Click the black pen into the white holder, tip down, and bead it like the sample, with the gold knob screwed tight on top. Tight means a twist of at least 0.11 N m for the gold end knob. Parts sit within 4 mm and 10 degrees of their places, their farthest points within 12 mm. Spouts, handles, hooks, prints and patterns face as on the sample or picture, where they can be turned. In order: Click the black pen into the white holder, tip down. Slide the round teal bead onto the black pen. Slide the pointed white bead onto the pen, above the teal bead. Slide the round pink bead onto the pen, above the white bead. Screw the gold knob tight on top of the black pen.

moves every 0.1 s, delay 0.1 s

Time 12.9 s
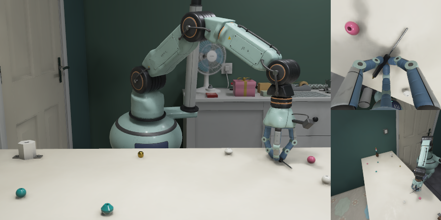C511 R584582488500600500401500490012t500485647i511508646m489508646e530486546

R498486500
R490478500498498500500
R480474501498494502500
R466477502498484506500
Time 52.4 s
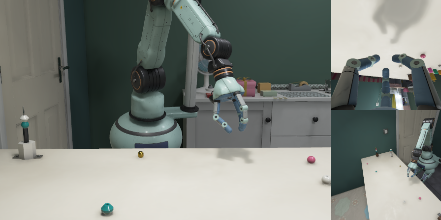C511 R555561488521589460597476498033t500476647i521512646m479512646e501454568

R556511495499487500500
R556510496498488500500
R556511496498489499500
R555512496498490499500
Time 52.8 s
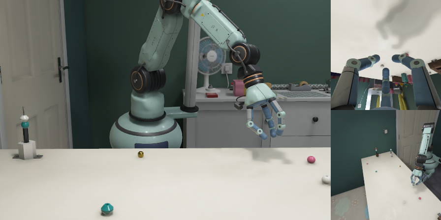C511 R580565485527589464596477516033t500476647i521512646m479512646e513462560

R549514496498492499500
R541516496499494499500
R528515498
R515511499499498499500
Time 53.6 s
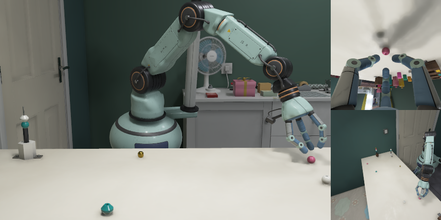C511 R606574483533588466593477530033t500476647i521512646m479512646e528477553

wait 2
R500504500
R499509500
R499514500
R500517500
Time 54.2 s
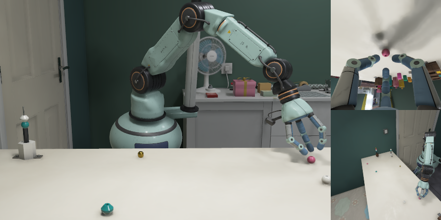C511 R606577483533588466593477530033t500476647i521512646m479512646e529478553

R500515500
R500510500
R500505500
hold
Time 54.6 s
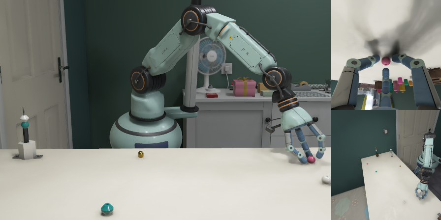C511 R606582483533588466593477530033t500476647i521512646m479512646e530480552

hold
Rt500504500i497498500m504498500
hold
Rt500504500i497498500m504498500
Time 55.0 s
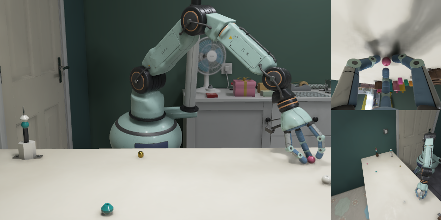C511 R606582483533588466593477530029t500479646i520512646m480512646e530480552

Rt500504500i497498500m504498500
Ri497498500m504498500
Rt500504500m504498500
Rt500504501i497498501m504497500
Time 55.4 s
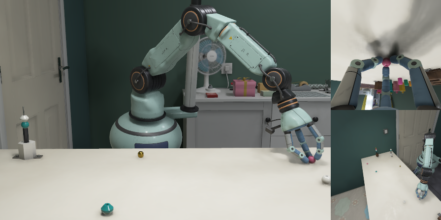C511 R606582483533588466593477530020t500483646i516510646m484509647e530480551

Rt500499500i500499500m501499499
Rt500502499i495497498m506497497
R500501500t500505497i492495496m509495495
Ri493496496
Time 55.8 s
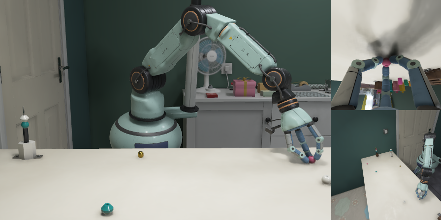C511 R606582483533588466593477530018t500484646i516509646m485509646e530480551

Rt500504498i494497497m506496497
Rt500503499i496498498m505497498
hold
Rm505498498
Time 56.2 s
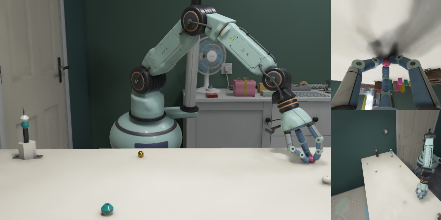C511 R606582483533588466593477530017t500485646i515509646m485508646e530480551

R500499500t500503498
R498494500500500499500
R495487500
R482480501499502499500
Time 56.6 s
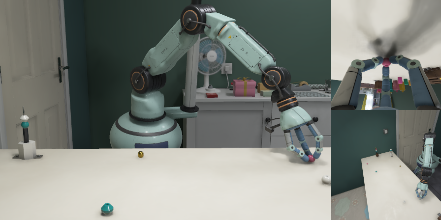C511 R605580483534588466592476530017t500484646i515509646m485508646e530479552

R468477502500504500500
R454479503501507500500
R446485504502509501500i495497498m506497497
R443489505503510501500t500504498i494497497
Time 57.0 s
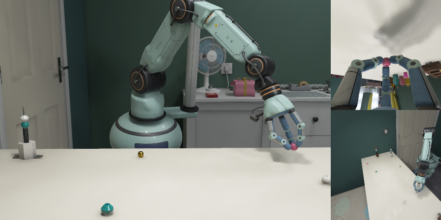C511 R589572484532588464594475522017t500484646i515509646m485509646e521469556

R443490504503511500500t500505498i493497496m507496496
R443489504502512500500
R442489504502513500500i493497497
R442489504501513499500
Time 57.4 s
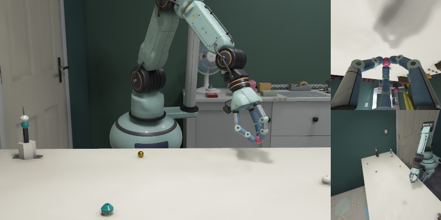C511 R564567487526589462596474506017t500485646i515509645m486508646e507459562

R443489504500514499500
R443489504500514499500
R442489504500515500500
R442489504500516500500
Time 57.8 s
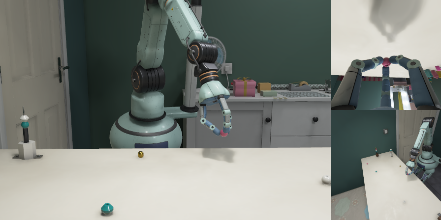C511 R539562489520588457595472486017t500485646i515509646m486508646e496451572

R442489504499516500500
R442489504499517500500
R442489504500517500500
R442489503500517500500
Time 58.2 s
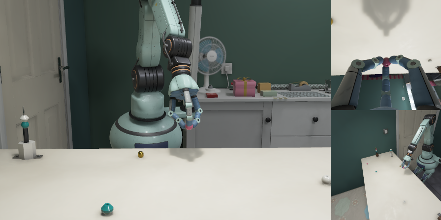C511 R513557491510587452588470463017t500485646i515509646m486508646e488447582

R441489503499518501500
R442489503500519502500
R441489503500520502500
R441489503501520502500
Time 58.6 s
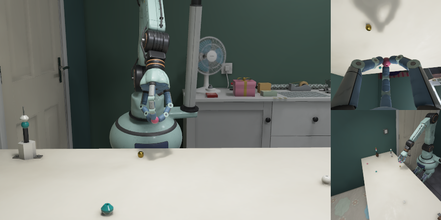C511 R484552494494587451573470439017t500485646i515509646m486508646e485444592

R442489504501520502500
R441488503501520502500
R441488503501520502500
R441489502502520502500
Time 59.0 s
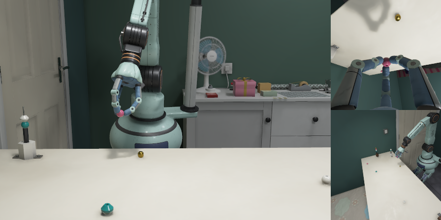C511 R462548496481588456555472422017t500485646i515509646m486508646e485444594

R441489503502521502500
R440489503502521501500
R441489503502520501500
R441489502502519502500
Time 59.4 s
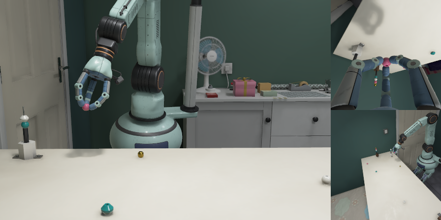C511 R436543498469589466530475408017t500485646i515509646m486508646e485445590

R441489502501519502500
R441490502501519501500
R441492503501518501500
R445494503500515502500m506497498
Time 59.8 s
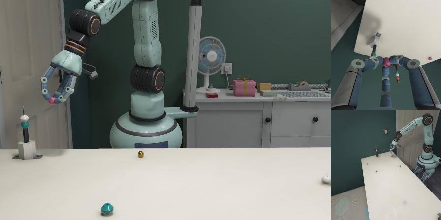C511 R408538501460589479500477403017t500485646i515509646m486508646e478447579

R451496502499512502500
R466498501500508502500
R479499500500504502500
R490499500t500504498i494497497m506497497
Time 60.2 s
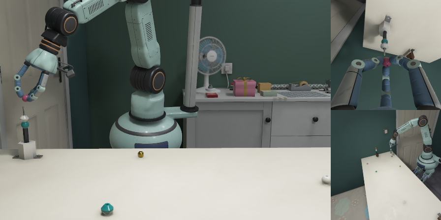C511 R392537502456588484488476404017t500485646i515509646m486508646e471450573

R496500501500501501500t500502499i495498498m504498498
hold
Rt500503499
hold
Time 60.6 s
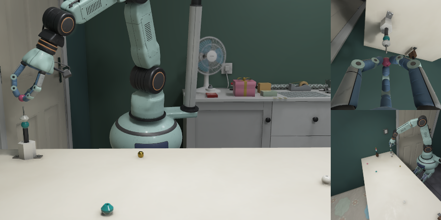C511 R391537502455588484488476404017t500484646i515509646m485508646e471450573

hold
hold
R500503500
R500506500
R500509500
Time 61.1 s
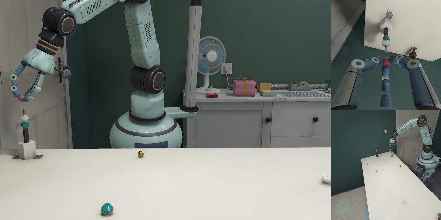C511 R391538502455588484488476404017t500485646i515509646m485508646e471450573

R499511500
R499511500
R500511500
R500512500500500499500
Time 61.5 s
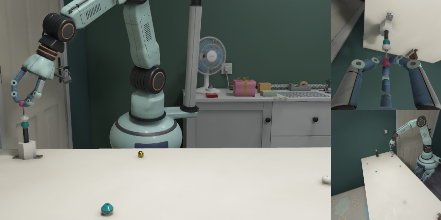C511 R391542502455588484488476404017t500485646i515509646m485508646e470451572

R500514500
R500511500
R500507500
hold
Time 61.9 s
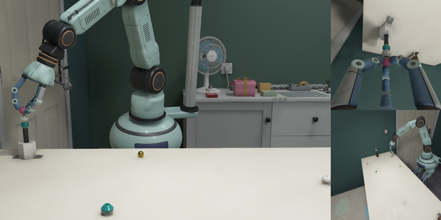C511 R391548502456588484487476404017t500485646i515509646m485508646e468452570

R500501500
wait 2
Rt500501499i498499499m502499499
R500499500t500499500i499500500m501500500
Rt500498500i502501500m498501500
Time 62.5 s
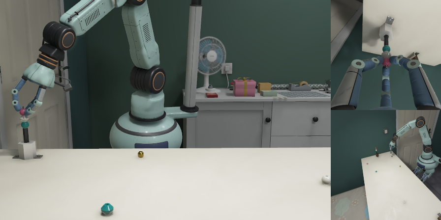C511 R391548502456588484487476404018t500484646i515509646m485508646e468452570

R500498500t500496500i504502500m496502500
R500494500499500501500
R501488500498499502500t500496500i502501500m497502500
R504478500496498503500
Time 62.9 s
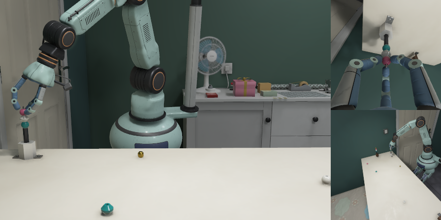C511 R391547502455588484487476404024t500481646i518511646m482510646e469452570

R508471500495495504500t500498501
R519477501498489504500i501500501
R532488501501484504500t500499501
R543502499503478503500t500499500
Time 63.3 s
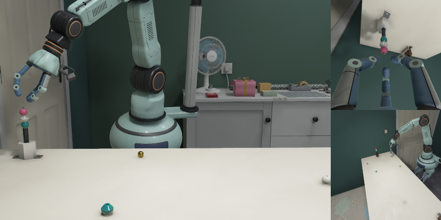C511 R395537502452584475498471404028t500478647i519511646m481511647e475448578

R550514499505473503500
R552521500506471503500
R552523500507471502500
R551524499509472501500
